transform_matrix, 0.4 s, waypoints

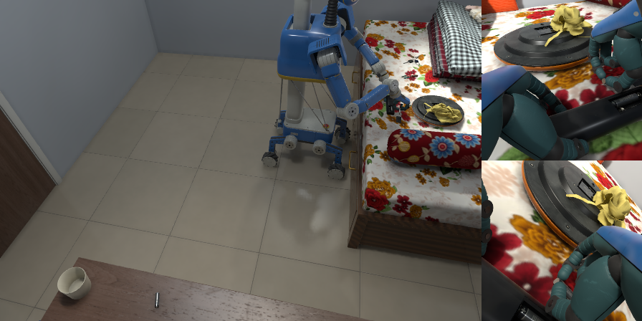R 549 -29 9, 0 0 -100, 100 7 0, 0, tips 18 36 106, 19 57 108, 6 45 63. L 489 63 14, 2 -60 -80, -100 -4 0, 27, tips 19 -17 124, 15 -73 125, 6 -45 63. Base. Camera 191 -1914 1429, -25 64 -73, 95 30 -6
right matrix: -0.073 0.997 -0.003 0.549 0.997 0.073 0.002 -0.029 0.002 -0.002 -1.000 0.009; gripper: 0.000; thumb: 0.018 0.036 0.106; index: 0.019 0.057 0.108; middle: 0.006 0.045 0.063
left matrix: 0.032 -0.999 0.021 0.489 -0.795 -0.039 -0.605 0.063 0.605 0.003 -0.796 0.014; gripper: 0.027; thumb: 0.019 -0.017 0.124; index: 0.015 -0.073 0.125; middle: 0.006 -0.045 0.063
base: 0.000 0.000 0.000

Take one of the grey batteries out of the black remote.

right matrix: -0.073 0.997 -0.001 0.550 0.997 0.073 0.002 -0.030 0.002 -0.001 -1.000 0.002; thumb: 0.018 0.038 0.104; index: 0.019 0.053 0.106
left matrix: 0.032 -0.999 0.020 0.489 -0.795 -0.038 -0.605 0.063 0.605 0.003 -0.796 0.014; gripper: 0.012; thumb: 0.019 -0.044 0.117; index: 0.019 -0.047 0.117
